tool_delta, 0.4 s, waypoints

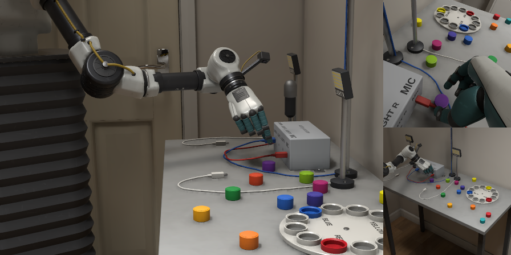R 177 300 1318, 41 91 1, 5 -1 -100, 20, tips 15 23 124, 15 71 126, 7 44 74, -10 40 66, -22 39 60. Base. Camera 1202, -1 20 98, 100 3 0

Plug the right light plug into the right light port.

R392544443502494494499t500500500i500501500m500500500r500500500l500500500 B500500500
